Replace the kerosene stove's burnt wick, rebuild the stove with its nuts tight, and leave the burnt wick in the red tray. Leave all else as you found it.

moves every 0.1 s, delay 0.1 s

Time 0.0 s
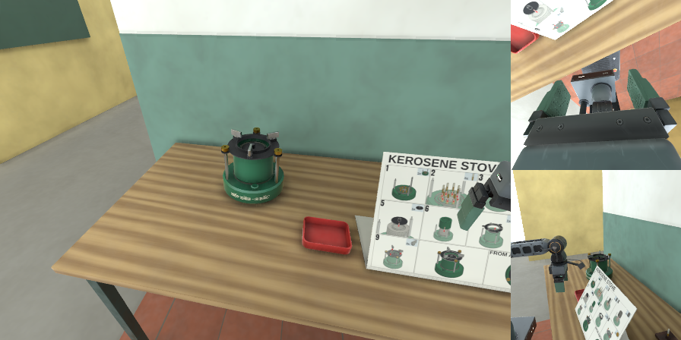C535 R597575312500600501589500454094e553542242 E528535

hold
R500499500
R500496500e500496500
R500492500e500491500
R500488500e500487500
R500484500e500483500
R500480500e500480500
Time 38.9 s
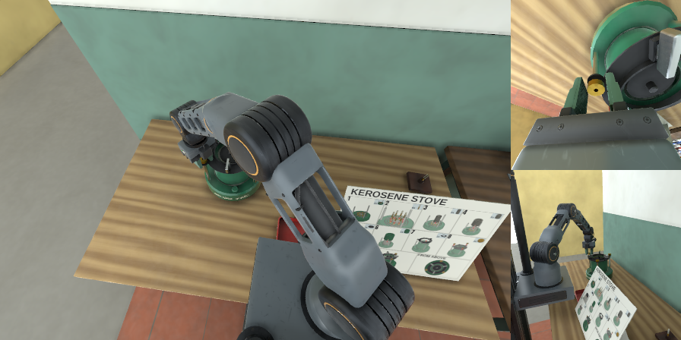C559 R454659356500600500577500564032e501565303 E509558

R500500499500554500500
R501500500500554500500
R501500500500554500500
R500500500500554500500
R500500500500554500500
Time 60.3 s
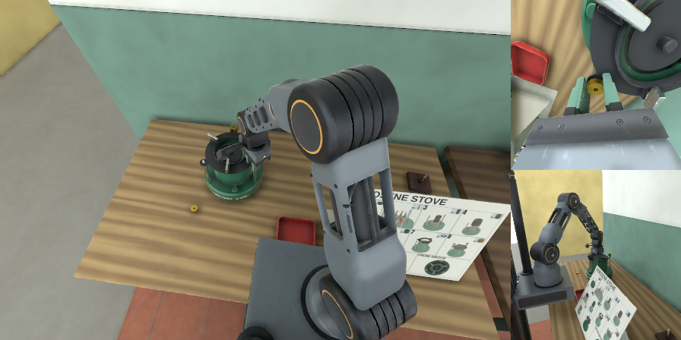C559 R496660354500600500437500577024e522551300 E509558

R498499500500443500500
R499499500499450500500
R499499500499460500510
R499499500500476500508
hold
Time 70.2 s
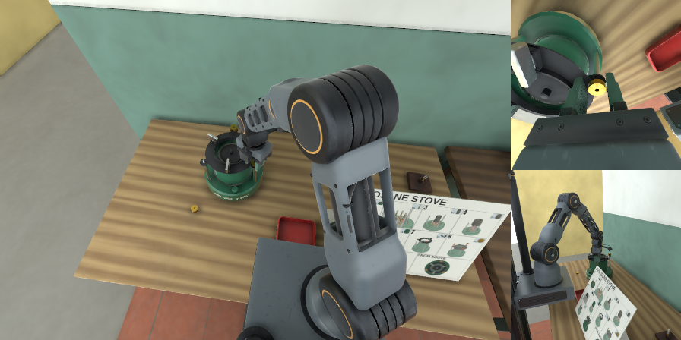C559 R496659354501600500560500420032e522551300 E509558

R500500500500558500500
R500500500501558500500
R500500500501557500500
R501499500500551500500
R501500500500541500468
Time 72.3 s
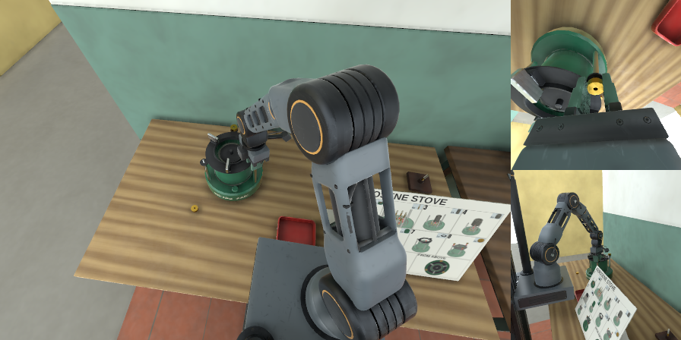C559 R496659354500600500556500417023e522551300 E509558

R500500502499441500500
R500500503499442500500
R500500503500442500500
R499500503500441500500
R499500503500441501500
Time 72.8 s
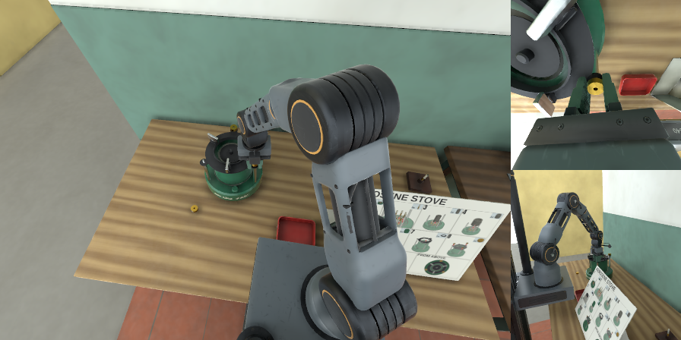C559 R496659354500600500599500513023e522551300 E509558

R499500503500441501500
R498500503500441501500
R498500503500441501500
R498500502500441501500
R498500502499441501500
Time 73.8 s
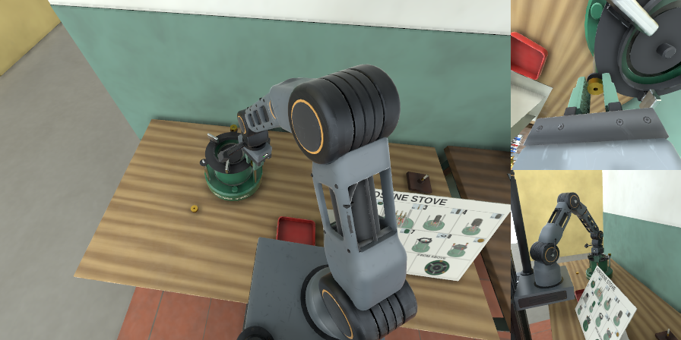C559 R496659354500600500422500562023e522551300 E509558

R498500500499449500500
R499500499499459500510
R499500499499476500509
hold
hold
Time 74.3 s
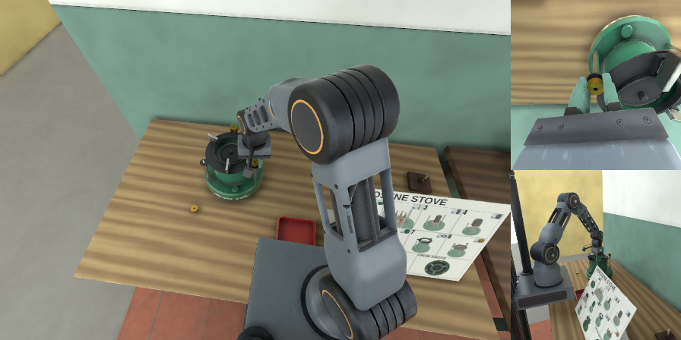C559 R496659354500600501400500496023e522551299 E509558

hold
R500500500500500500500
R501500501
hold
hold
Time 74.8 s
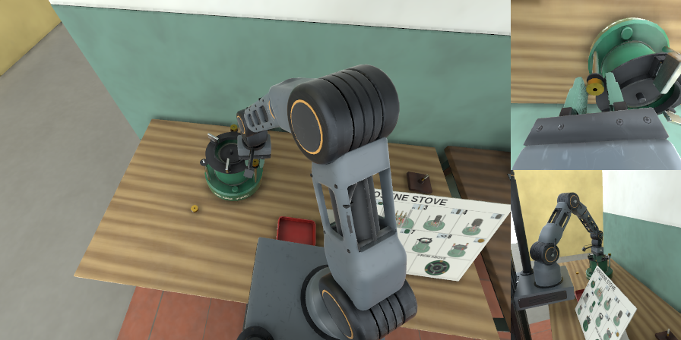C559 R496659354500600500400500495032e522551300 E509558

hold
R500499500500516500500
R500500500500532500500
R499500500500543500500
R499500499501551500500
R500500499501554500500
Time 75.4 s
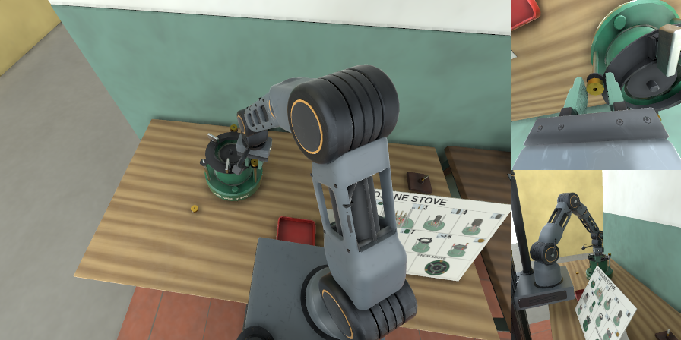C559 R496659354500600500407500536032e522551300 E509558

R501500500500554500500
R500500501500554500500
R500500500500554500500
R500500499500554500500
R500500500500555499500
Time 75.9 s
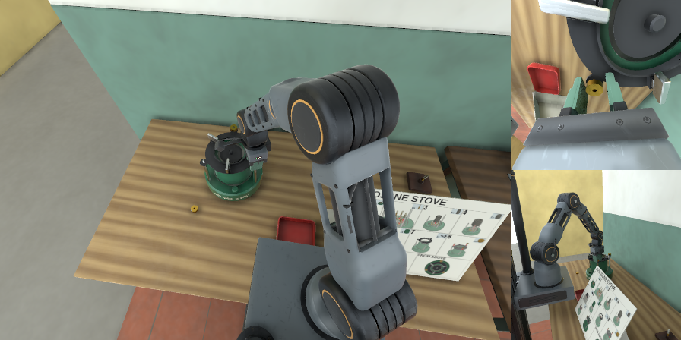C559 R496659354500600500493500600032e522551300 E509558

R500500500500555499500
R500500500500554500500
R500499500501554500500
R500499500501554500500
R500500500500554500500
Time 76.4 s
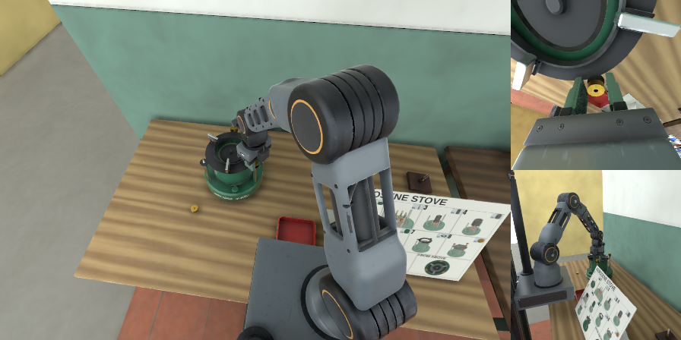C559 R496659354500600500576500564032e522551300 E509558

R501500500500554500500
R500500500500554500500
R500500500500554500500
R500500500500555500500
R500500500500555499500
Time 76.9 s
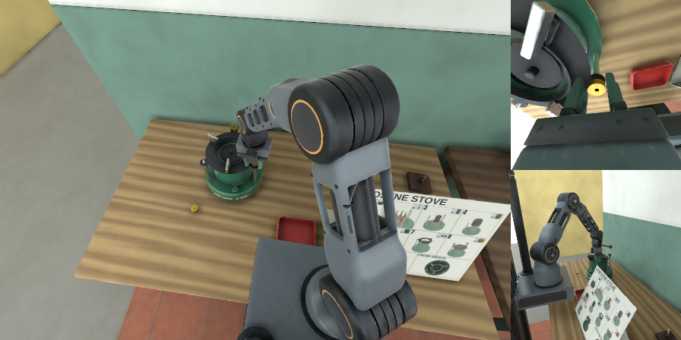C559 R496659354500600500595500467032e522551300 E509558

R500500500501554499500
R500500500501553500500
R500500500500547500500
R500500500500538500468
R500500500500521500500
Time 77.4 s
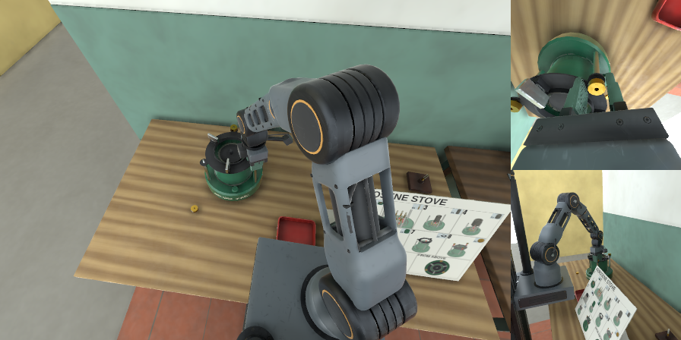C559 R496659354500600500524500403032e522551300 E509558

R500500500500507500500
hold
hold
R500500501
hold
hold
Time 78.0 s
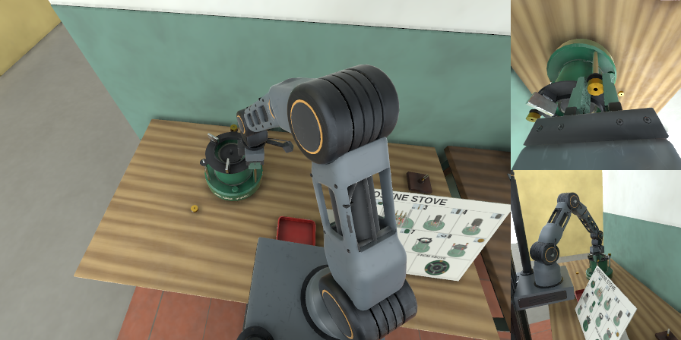C559 R496659354500600500505500400023e522551300 E509558

R500500501501484500500
R500500501500467500500
R500500501500455500500
R500500501500449501500
R500499501500446501500
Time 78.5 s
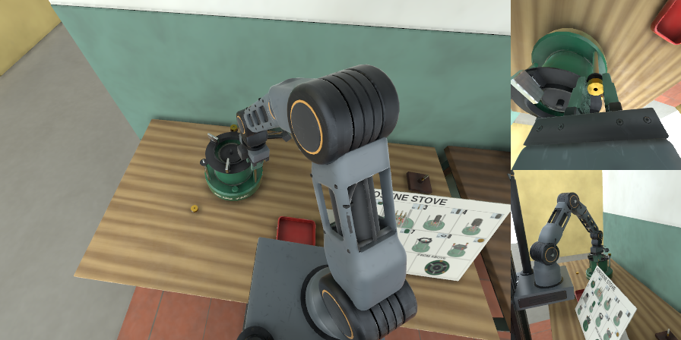C559 R496659354500600500554500416023e522551300 E509558

R500499502500445501500
R500499502500445500500
R500499502500445500500
R499499502499445500500
R499499502499445500500
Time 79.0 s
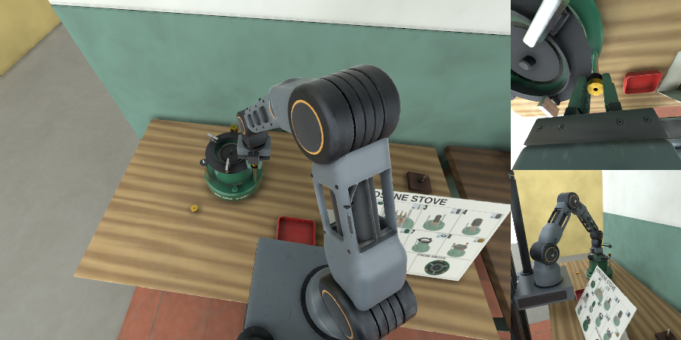C559 R496659354500600500600500503023e522550299 E509558

R499499502500445501500
R499499502500445501500
R499499502500445501500
R499499502499445501500
R499499501499445500500
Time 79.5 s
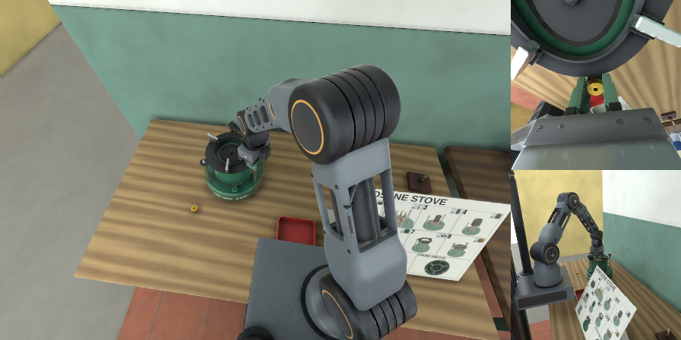C559 R496659354500600500548500588023e522550299 E509558

R498499501500445501500
R498499501499445501500
R498499501499445500500
R499499501499445501500
R499499500499445501500
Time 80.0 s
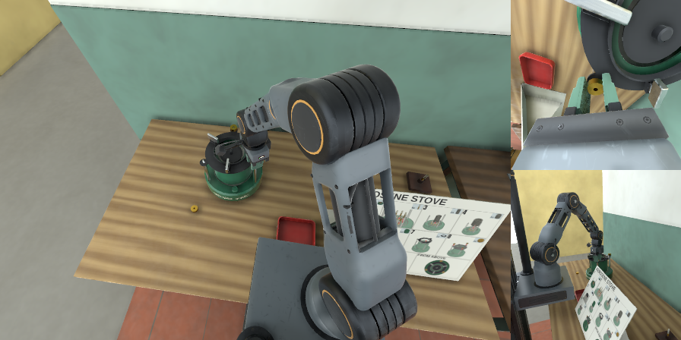C559 R496659354501600500449500586023e522551299 E509558

R499499500500445501500
R499499500500447500500
R499500500500453500500
R499500500500462501500
R500498500500478501500
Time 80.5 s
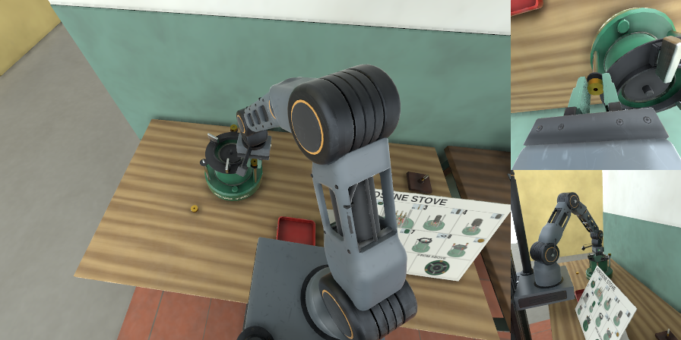C559 R496659354500600500400500507023e522550299 E509558

R500496500500493500500
hold
hold
hold
R501483499500503500500
R503467498500509500500
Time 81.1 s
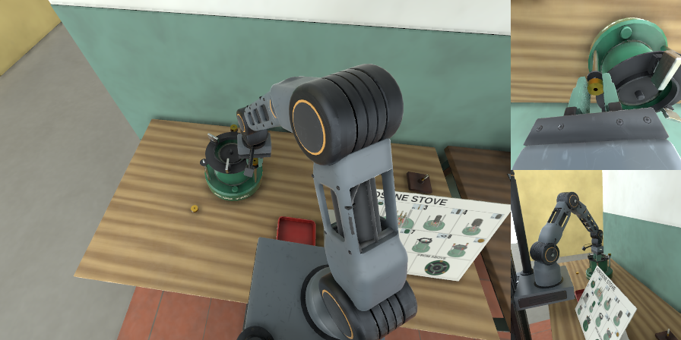C559 R496657354500600500400500495023e523549297 E509558

R510462495500523500500
R518468492500536500500
R525486488500544500500
R529506485500548500500
R528523486500550499500
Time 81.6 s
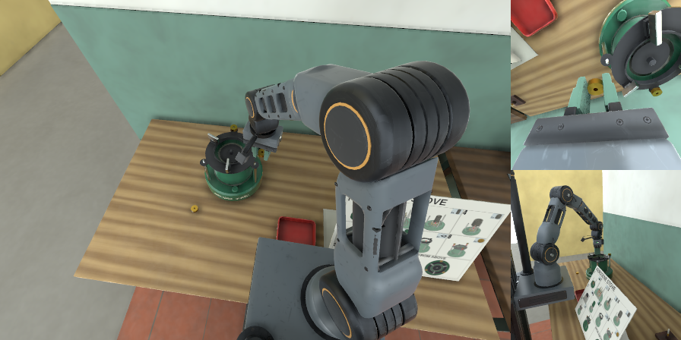C559 R505643349500600501415499553023e531541288 E509558

R524532488500552499500
R520538489500553500500
R517540491500553500500
R514541493500553500500
R511542494500553499500
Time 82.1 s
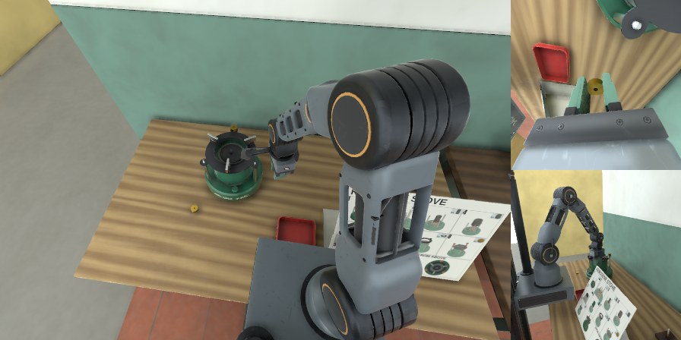C559 R516660344500600500488500599023e531545294 E509558

R509543495500554499500
R507543496501554500500
R506544497501553500500
R505544497500551500500
R503544498500539500500
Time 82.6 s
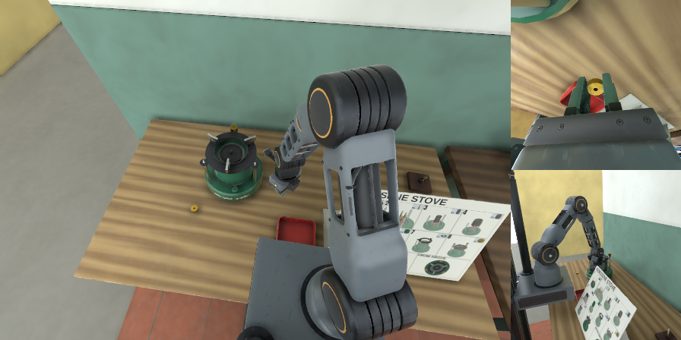C559 R521687341500600500584500554023e529561313 E509558

R501541499501524500500
R500530499501511500500
R500518499500504500500
R500508500
hold
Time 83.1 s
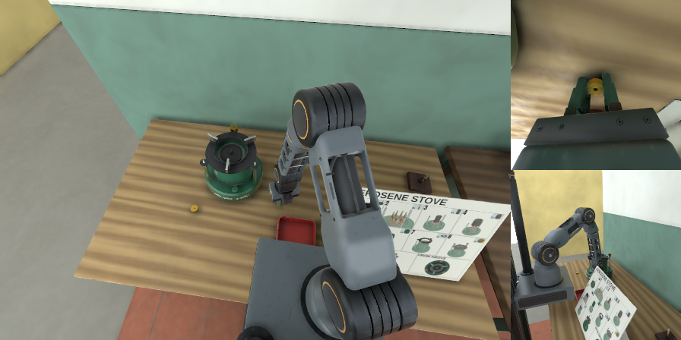C559 R522703341500600500597500524023e527572321 E509558

hold
R500502500500499500517
hold
hold
hold
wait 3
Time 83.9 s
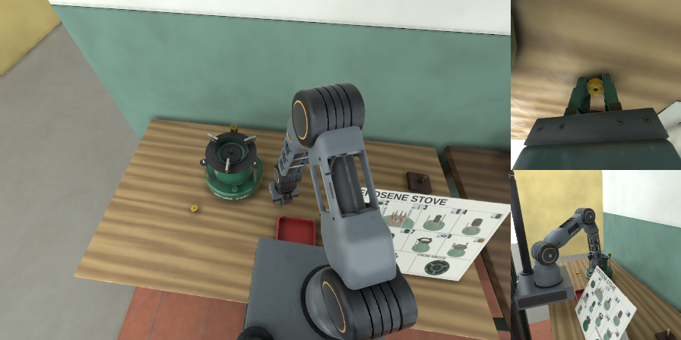C559 R522703341500600500597500524023e527572321 E509558

hold
hold
hold
hold
hold
R500484500500501500500
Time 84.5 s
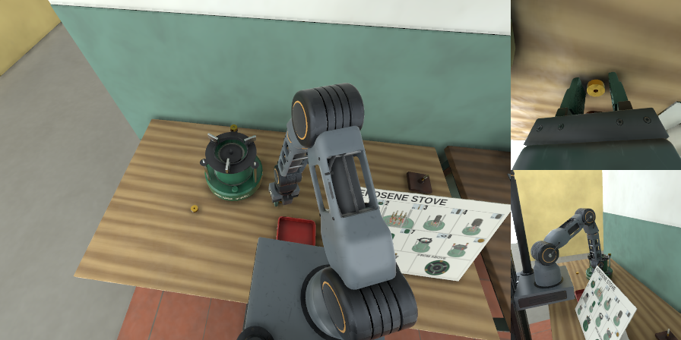C559 R522704341500600500597500525040e527572321 E509558

R500466501500503500503
R500454505500512500500
R499450509500522500500
R497449515500532499500
R496451520499539499500
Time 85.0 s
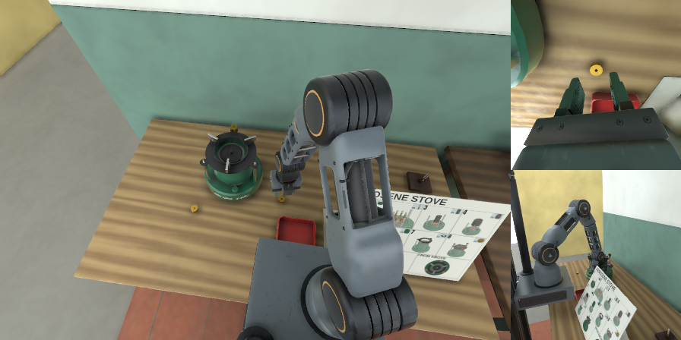C559 R521685343500600501600500507043e530558311 E509558

R494454527499541500500
R492457533500542500500
R488462537500543500500
R484466539500542500500
R479472540500542499500
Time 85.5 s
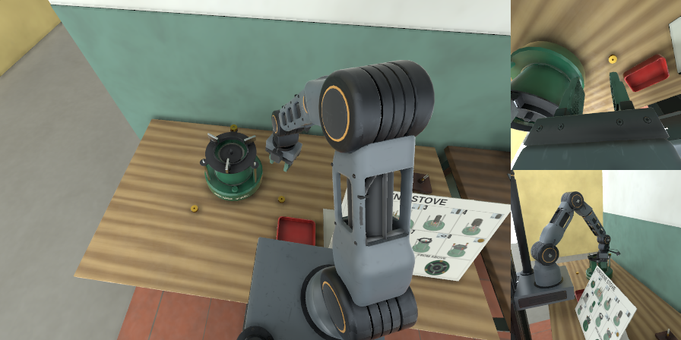C559 R516659361500600500570500429043e531551303 E509558

R474476540500542499500
R468482539501542500500
R463487537501541500500
R459493533501541500500
R455498529501542500500
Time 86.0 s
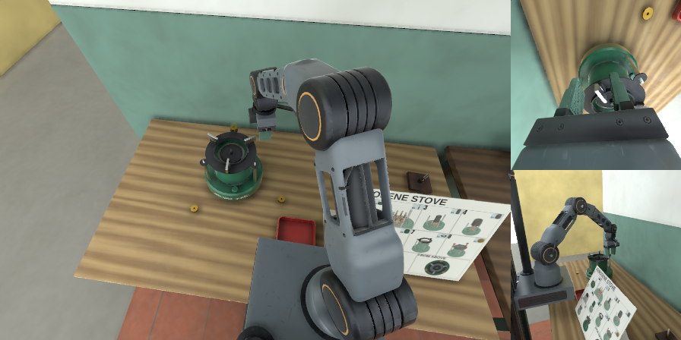C559 R501648380500600500506500400043e525558310 E509558

R454505524501541500500
R456511518501538500500
R469514511501529500500
R483514505501519500500
R494509502500509501500
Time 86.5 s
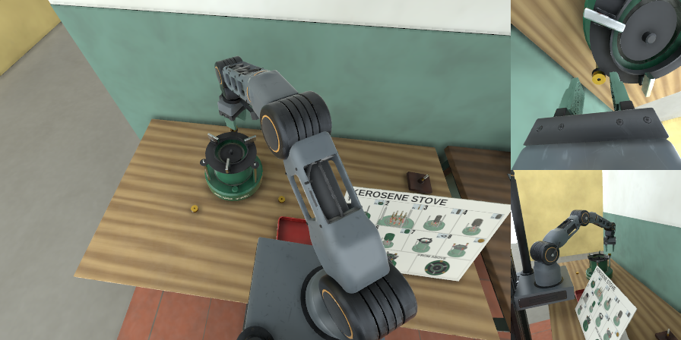C559 R479651391501600500440500420043e514576318 E509558

hold
hold
R500500500501500500500
hold
hold
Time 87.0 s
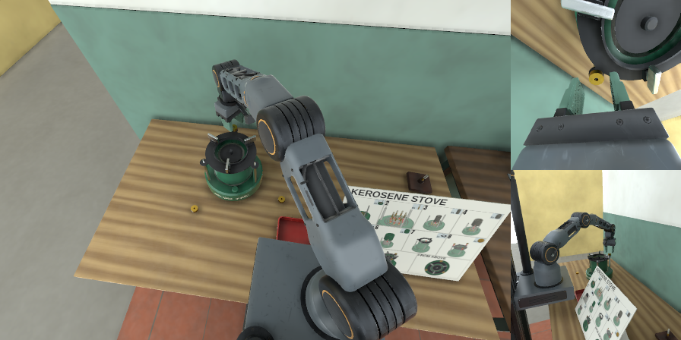C559 R477653392500600500433500425043e512579319 E509558

hold
R500507500
R500514500
R500516500
R500512500
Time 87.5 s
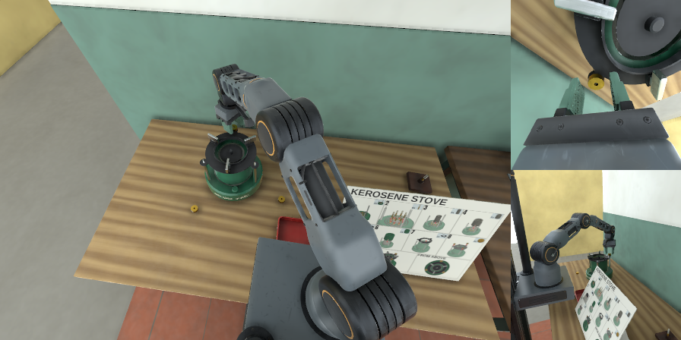C559 R477657392500600500433500425043e512580320 E509558

R500507499
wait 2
R500499500500500500460
R500499500500500500460
R500500500500500500460
hold
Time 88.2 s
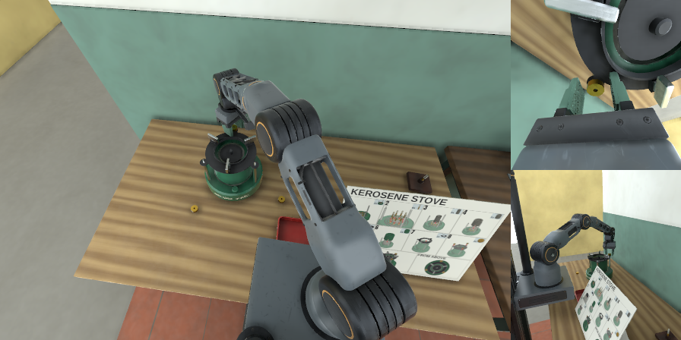C559 R477660392500600500433500425043e512581320 E509558

R500500500500500500466
hold
hold
hold
R500500500499483500500
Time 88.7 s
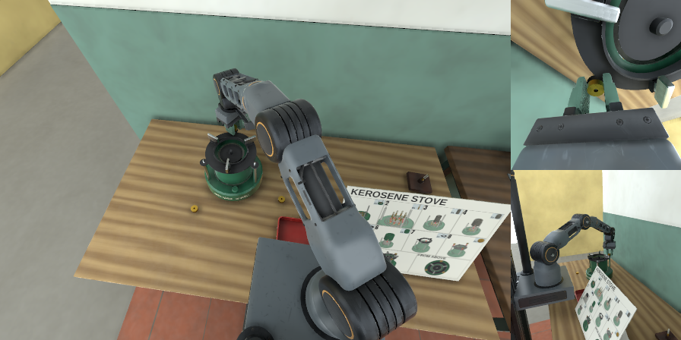C559 R477660392500600500433500425025e512581320 E509558

R500500500499465500500
R500500500499453501500
R500500500499446501500
R500500500499443501500
R500500500499442501500
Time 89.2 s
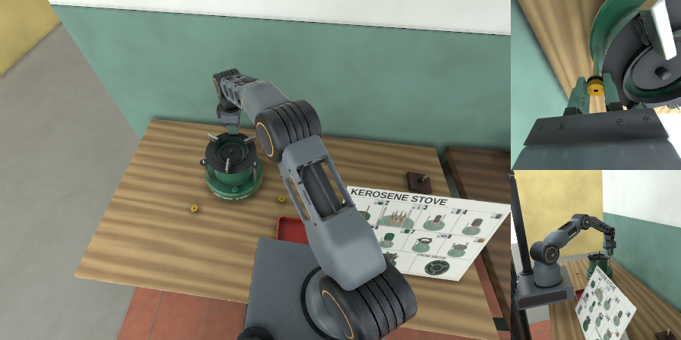C559 R477660392500600500505500400025e512582320 E509558

R500500500499442500500
R500500500499442500500
R500500500499442500500
R500500500499441500500
R500500500499441500500
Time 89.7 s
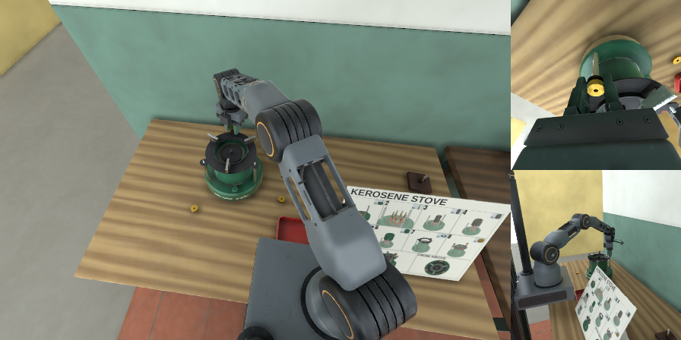C559 R477660392500600501592500460025e512581320 E509558

R500500500499442500500
R500500500499442500500
R500500500499442500500
R500500500500442500500
R500500500500441500500
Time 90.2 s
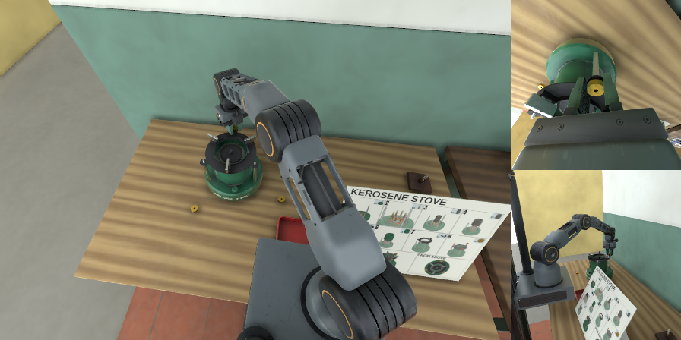C559 R477660392500600500569500573025e512582320 E509558

R500500500499441500500
R500500500499442500500
R500500500499442501500
R500500500499442501500
R500499500499442500500
